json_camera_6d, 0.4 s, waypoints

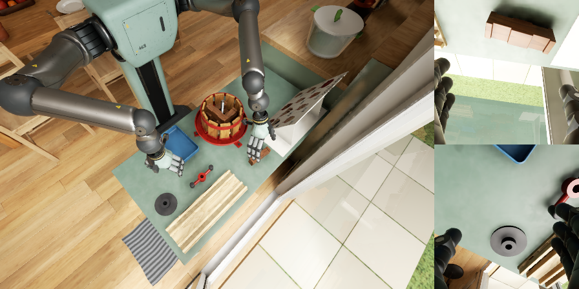R -210 96 818, -1 45 89, 99 10 -3, 108, tips 0 -63 145, 23 62 146, 0 62 146, -23 62 147. L 206 12 874, 24 72 65, 70 -59 40, 126, tips 0 73 145, 23 -71 146, 0 -71 147, -23 -71 146. Base. Camera 912, 2 -45 -89
{"right": {"position": [-0.210, 0.096, 0.818], "rotation": [0.101, -0.886, 0.452, 0.995, 0.096, -0.034], "gripper": 0.108, "thumb": [0.000, -0.063, 0.145], "index": [0.023, 0.062, 0.146], "middle": [0.000, 0.062, 0.146], "ring": [-0.023, 0.062, 0.147]}, "left": {"position": [0.206, 0.012, 0.874], "rotation": [-0.675, -0.361, 0.643, 0.699, -0.594, 0.399], "gripper": 0.126, "thumb": [0.000, 0.073, 0.145], "index": [0.023, -0.071, 0.146], "middle": [0.000, -0.071, 0.147], "ring": [-0.023, -0.071, 0.146]}, "base": [0.000, 0.000, 0.000]}

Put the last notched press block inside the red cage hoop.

{"right": {"position": [-0.208, 0.096, 0.818], "rotation": [0.101, -0.887, 0.451, 0.995, 0.097, -0.034], "gripper": 0.108, "thumb": [0.000, -0.063, 0.145], "index": [0.023, 0.062, 0.146], "middle": [0.000, 0.062, 0.146], "ring": [-0.023, 0.062, 0.147]}, "left": {"position": [0.220, 0.053, 0.957], "rotation": [-0.669, -0.358, 0.651, 0.705, -0.583, 0.404], "gripper": 0.126, "thumb": [0.000, 0.073, 0.145], "index": [0.023, -0.071, 0.146], "middle": [0.000, -0.071, 0.147], "ring": [-0.023, -0.071, 0.146]}, "base": [0.000, 0.000, 0.000]}
